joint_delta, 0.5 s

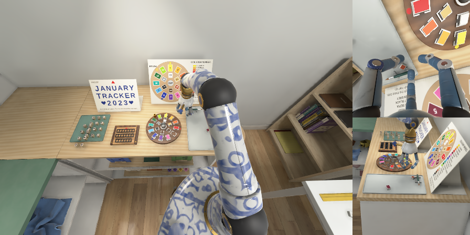R joints -40 48 -6 81 6 52 -28, 501 324 66, -1 -1 -100, 49 87 -1, 35, tips 0 -26 146, 22 13 146, -22 13 146. Torso joints 532. Base. Camera 7 179 745, 52 22 -82, 39 -92 0

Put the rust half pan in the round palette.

R548550492449506501489501t500500500i500499500m500500500 B500500500
